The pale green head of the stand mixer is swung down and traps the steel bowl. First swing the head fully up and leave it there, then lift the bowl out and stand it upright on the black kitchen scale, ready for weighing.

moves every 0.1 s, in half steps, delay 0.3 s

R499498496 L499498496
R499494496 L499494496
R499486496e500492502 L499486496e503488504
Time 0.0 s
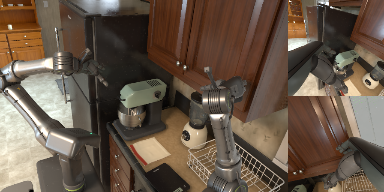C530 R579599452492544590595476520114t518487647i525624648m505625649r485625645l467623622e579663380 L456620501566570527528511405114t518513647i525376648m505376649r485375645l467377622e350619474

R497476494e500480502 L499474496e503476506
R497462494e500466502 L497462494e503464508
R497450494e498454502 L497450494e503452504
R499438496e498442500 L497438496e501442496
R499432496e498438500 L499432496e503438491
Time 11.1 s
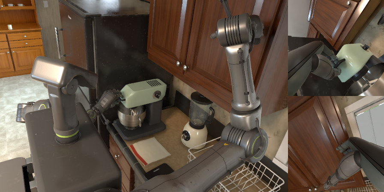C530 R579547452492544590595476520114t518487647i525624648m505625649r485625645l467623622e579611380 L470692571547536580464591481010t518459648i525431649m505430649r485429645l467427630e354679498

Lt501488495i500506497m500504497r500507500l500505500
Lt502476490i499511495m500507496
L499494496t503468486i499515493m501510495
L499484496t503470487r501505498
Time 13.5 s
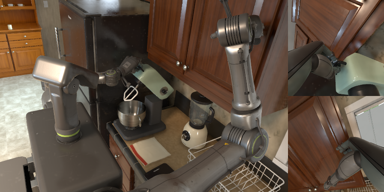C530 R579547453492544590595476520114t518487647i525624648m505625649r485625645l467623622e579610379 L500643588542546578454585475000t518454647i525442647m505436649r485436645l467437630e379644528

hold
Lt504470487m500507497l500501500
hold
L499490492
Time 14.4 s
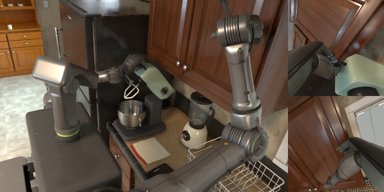C530 R579547452492544590595476520114t518487647i525624648m505625649r485625645l467623622e579610379 L504640590542546578454585475000t518454647i526443647m505437649r485437645l467439630e384648530

Li500499500m500499500r500498500l500498500
Lt501499499i500498500m500498500r500498500l500498500
Lt502503499i501494500m500494500r500494500l500494500
Lt502507499i500488501m500491500r500491500l500490500
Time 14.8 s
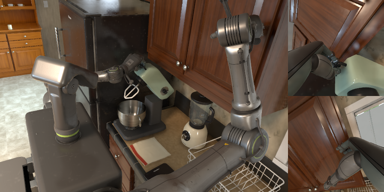C530 R579547452492544590595476520114t518487647i525624648m505625649r485625645l467623622e579610379 L504639590543546578454585475001t517458648i526442647m505436649r485436645l467438630e384648530

Lt502508500i500488502
Lt501509501i499490502l500493500
L497498496l500494500
Lt501507502
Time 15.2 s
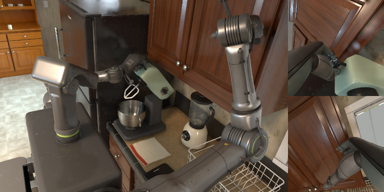C530 R579547452492544590595476520114t518487647i525624648m505625649r485625645l467623622e579611380 L504640590543547577454585474008t517459647i527436647m505431649r485430644l467432630e384648530

L495496493t501511501i499494500m500495500r500495500l500493500
L490492486t501515501i499492500m500492500r500492500l500492500
L484484474t502515501
L477476461t502511501
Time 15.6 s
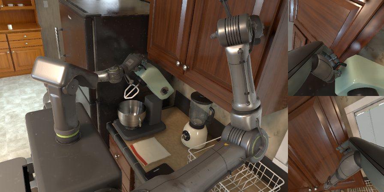C530 R579547452492544590595476520114t518487647i525624648m505625649r485625645l467623622e579611380 L504639590543547577454585474019t518464647i526427649m505426649r485426645l467424630e384648530

L469478457497496494500t500499500
L457486460488490488500t499492500
L449502474480484479500t499491500
L445516489473482474500
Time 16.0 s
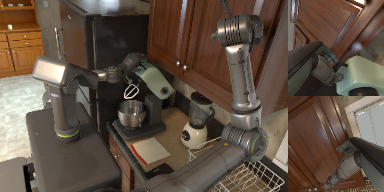C530 R579547453492544590595476520114t518487647i525624648m505625649r485625645l467623622e579611380 L503638588543547577454585474041t519478648i525419649m505419649r485418645l467416630e381642529

L446530503471480472500
L447536511471480470500
L450540516469478471500
L450542518469478471500
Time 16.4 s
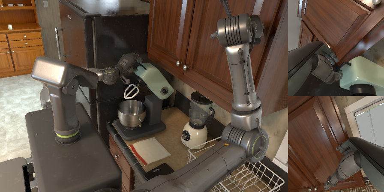C530 R579546452492544590595476520114t518487647i525624648m505625649r485625645l467623622e579611379 L495638582542549576464586464035t518471648i525419649m505418649r485418645l467416630e376629528

L451546520469480471500
L451548522469480471500
L451550524469480471500
L453550524469480471500
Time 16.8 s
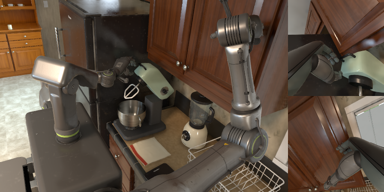C530 R579547452492544590595476520114t518487647i525624648m505625649r485625645l467623622e579611380 L488645585543555571484583446034t518471648i525419649m505418649r485418645l467416630e374627527

L456552526469480471500
L458552527467482471500
L460554527467482471500
L460554527467484473500
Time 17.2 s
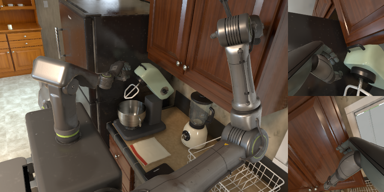C530 R579547452492544590595476520114t518487647i525624648m505625649r485625645l467623622e579611380 L480654589545560566504572431034t518471648i525419649m505418649r485418645l467416630e372627526

L461554525467484473500
L461554525467484473500
L465554522467484471500
L467554522467486471500
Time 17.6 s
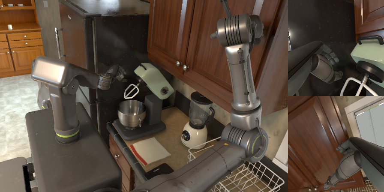C530 R579547452492544590595476520114t518487647i525624648m505625649r485625645l467623622e579611380 L475664594550564559522556420034t518471648i525419649m505418649r485418645l467416630e371628525

L469554519465486471500
L470552517465488471500
L472550513465488471500
L473550507465488471500
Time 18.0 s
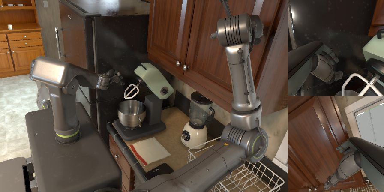C530 R579547452492544590595476520114t518487647i525624648m505625649r485625645l467623622e579611380 L470672598555566552535538414034t518471648i525419649m505418649r485418645l467416630e369628524

L476552502463490474500
L478552500463492474500
L481552497463494474500
L483554497463494472500
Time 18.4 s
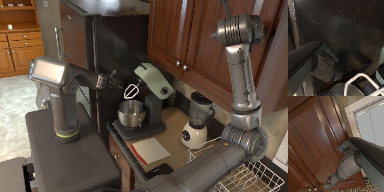C530 R579547452492544590595476520114t518487647i525624648m505625649r485625645l467623622e579611379 L466683601564565541547510412034t518471648i525419649m505418649r485418645l467416630e368628523

L488560498467494473500
L496568499471494474500
L508566501479496481500
L516556501
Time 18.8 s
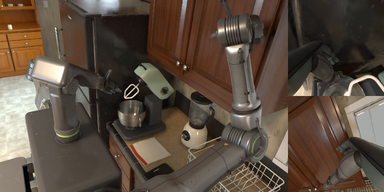C530 R579547452492544590595476520114t518487647i525624648m505625649r485625645l467623622e579611379 L464692601572562530550484415034t518471648i525419649m505418649r485418645l467416630e367628523

L518538501
hold
L506504497
hold
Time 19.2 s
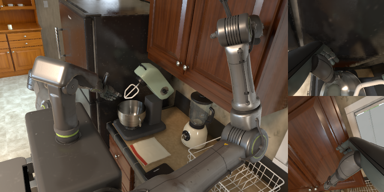C530 R579547452492544590595476520114t518487647i525624648m505625649r485625645l467623622e579611379 L464703601579557524549466419034t518471648i525419649m505418649r485418645l467416630e366643521

hold
hold
hold
hold
